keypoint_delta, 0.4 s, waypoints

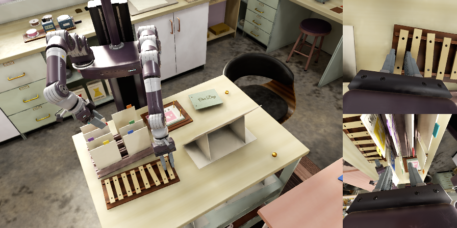R -338 762 682, 42 89 17, -45 5 89, 42. L -68 984 599, 15 90 -41, -94 1 -33, 27. Base. Camera 1011, -4 73 68, 100 6 0

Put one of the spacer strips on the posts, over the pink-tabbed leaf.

R500500500 L501500500525500509474501491 B500500500
